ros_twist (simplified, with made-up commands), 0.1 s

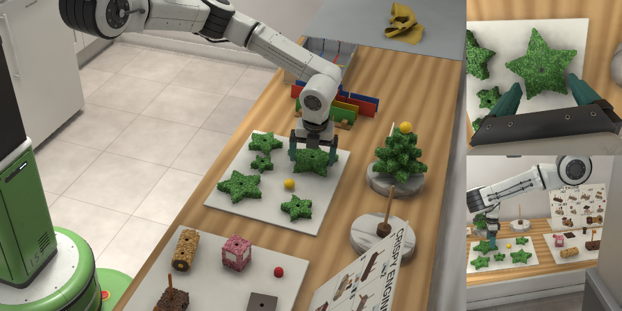R 725 325 48, -3 17 -98, 99 15 0, 94. Base. Camera 972 -904 971, -29 75 -60, 93 36 0

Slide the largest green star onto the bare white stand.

twist: {linear: {x: -0.005, y: 0.014, z: -0.058}, angular: {x: 0.00, y: 0.00, z: 0.00}}
gripper: {position: 0.094}
cmd_vel: {linear: {x: 0.000, y: 0.000}, angular: {z: 0.00}}
